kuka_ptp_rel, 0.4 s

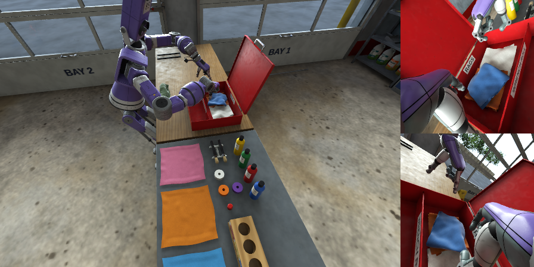R joints 80 66 -61 106 93 -47 -23, 515 -203 1020, 15 13 -98, 59 79 20, 28, tips 16 17 106, 16 76 107, 7 43 74, -10 40 67. L joints 99 36 -81 114 54 -71 42, 496 18 1022, 6 8 -100, -80 60 0, 72, tips 15 12 123, 15 -106 124, 7 -44 74, -10 -40 66. Torso joints 475. Base. Camera 266 -1125 1734, 10 64 -76, 98 -18 -2

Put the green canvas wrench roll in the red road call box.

R: PTP_REL {A1 0.09, A2 -0.56, A3 -0.07, A4 -0.84, A5 0.14, A6 -0.23, A7 -0.39}
R: GRIP(27.2)
L: PTP_REL {A1 -0.07, A2 -0.19, A3 -0.04, A4 -0.80, A5 0.21, A6 0.36, A7 -0.50}
L: GRIP(71.2)
SET_base({forward -77.7, left 0.0, turn_left 0.00})
